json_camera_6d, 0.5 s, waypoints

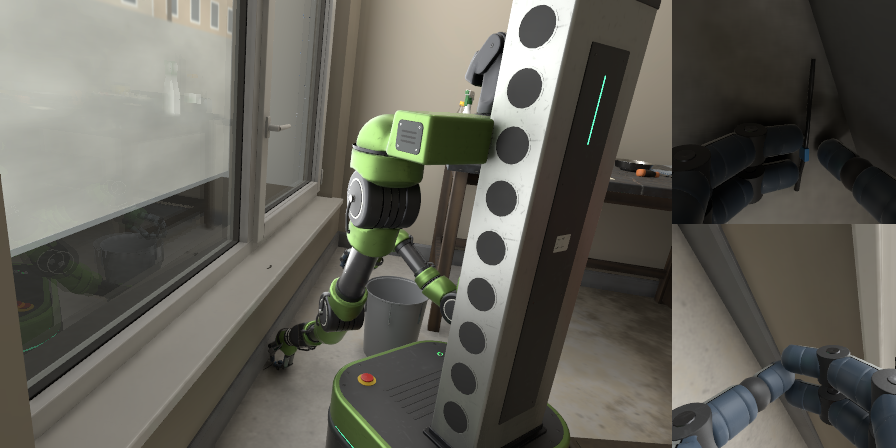R 34 148 1587, -73 33 60, -38 -92 5, 0, tips 0 -3 144, 12 7 142, -12 7 142. L -207 499 1586, -33 81 49, -67 -56 48, 10, tips 0 29 146, 12 2 139, -12 2 139. Camera 967, 10 -95 -29
{"right": {"position": [0.034, 0.148, 1.587], "rotation": [-0.569, 0.191, -0.800, -0.379, -0.924, 0.049], "gripper": 0.000, "thumb": [0.000, -0.003, 0.144], "index": [0.012, 0.007, 0.142], "middle": [-0.012, 0.007, 0.142]}, "left": {"position": [-0.207, 0.499, 1.586], "rotation": [-0.665, 0.166, -0.728, -0.670, -0.565, 0.482], "gripper": 0.010, "thumb": [0.000, 0.029, 0.146], "index": [0.012, 0.002, 0.139], "middle": [-0.012, 0.002, 0.139]}}

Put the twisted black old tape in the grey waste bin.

{"right": {"position": [0.034, 0.148, 1.587], "rotation": [-0.569, 0.191, -0.800, -0.379, -0.924, 0.049], "gripper": 0.000, "thumb": [0.000, 0.000, 0.143], "index": [0.012, 0.005, 0.141], "middle": [-0.012, 0.006, 0.141]}, "left": {"position": [-0.209, 0.500, 1.585], "rotation": [-0.664, 0.167, -0.729, -0.670, -0.564, 0.482], "gripper": 0.006, "thumb": [0.000, 0.024, 0.146], "index": [0.012, 0.003, 0.139], "middle": [-0.012, 0.003, 0.139]}}
